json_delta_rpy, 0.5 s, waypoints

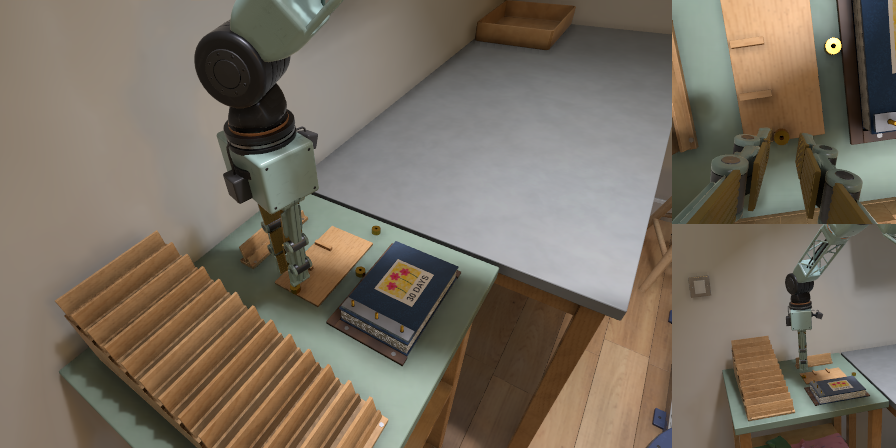R 966 159 72, -2 0 -100, -90 44 2, 28. Base. Camera 664 544 574, 36 -66 -66, -90 -42 -7

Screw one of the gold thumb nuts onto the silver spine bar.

{"arm": {"position": {"x": 1.8, "y": -0.6, "z": -41.2}, "rotation": {"roll": -0.1, "pitch": -1.0, "yaw": 1.0}}, "base": {"forward": -0.1, "left": 0.0, "turn_left": 0.0}}
